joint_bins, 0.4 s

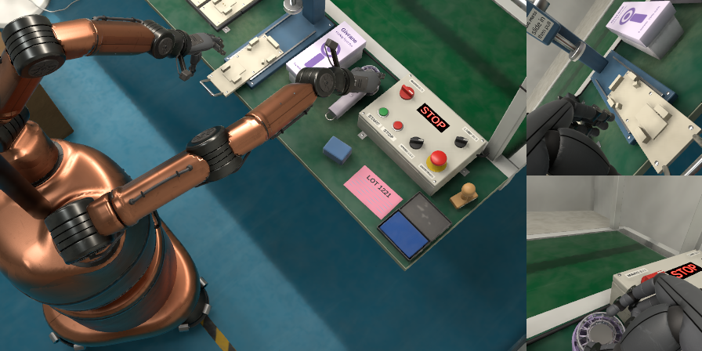R joints 11 75 22 33 99 -29 -77, 815 -239 78, 56 36 -74, 56 -83 2, 21, tips 13 15 104, 13 61 105, 5 36 57, -8 34 50. L joints -58 46 -52 112 33 7 -12, 518 45 109, 0 0 -100, -100 0 0, 81, tips 13 10 103, 18 -89 104, 3 -89 105, -11 -90 102. Torso joints 19. Camera 112 -803 1513, 21 34 -92, 77 -64 -6

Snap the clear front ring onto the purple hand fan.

128 128 127 129 127 129 129 57 128 128 128 128 128 128 128 128 128 128 128 128 128 128 128 128 128 128 128 255 128 128 128 128 128 128 128 128 128 128 128 128 128
